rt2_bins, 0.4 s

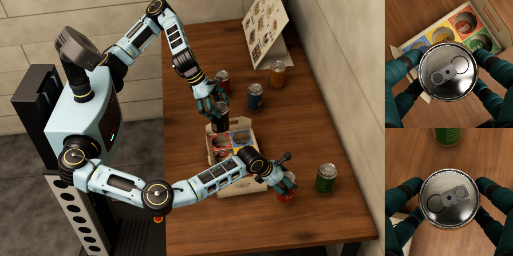R 718 -97 134, 53 24 -81, 42 -91 0, 52, tips 19 -33 130, 19 35 131, -19 34 131, -19 -34 131. L 482 94 286, 48 -18 -86, -35 -93 -1, 51, tips 20 32 130, 19 -35 131, -19 -34 131, -19 33 131. Base. Camera 616 -998 1353, -15 68 -72, 99 11 -9

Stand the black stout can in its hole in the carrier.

0 128 128 128 128 128 128 170 128 128 128 128 128 128 128 128 128 128 128 128 132 114 124 128 129 128 173 128 128 128 128 128 128 128 128 128 128 128 128 128 128 128
